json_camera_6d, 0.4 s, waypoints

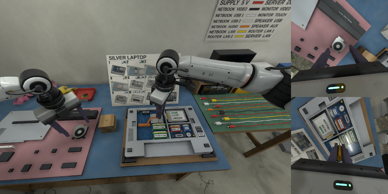R 68 80 500, 1 71 71, -52 61 -60, 17. L -319 137 494, 0 70 71, 66 -53 53, 82. Base. Head 0 45. Camera 1335, 0 -71 -71
{"right": {"position": [0.068, 0.080, 0.500], "rotation": [0.855, 0.362, -0.371, -0.518, 0.605, -0.604], "gripper": 0.017}, "left": {"position": [-0.319, 0.137, 0.494], "rotation": [-0.747, -0.471, 0.469, 0.665, -0.530, 0.526], "gripper": 0.082}, "base": [0.000, 0.000, 0.000], "head": [-0.001, 0.785]}

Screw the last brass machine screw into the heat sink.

{"right": {"position": [0.067, 0.087, 0.504], "rotation": [0.048, 0.704, -0.708, -0.999, 0.034, -0.034], "gripper": 0.000}, "left": {"position": [-0.319, 0.137, 0.495], "rotation": [-0.747, -0.470, 0.470, 0.665, -0.530, 0.527], "gripper": 0.082}, "base": [0.000, 0.000, 0.000], "head": [-0.002, 0.785]}
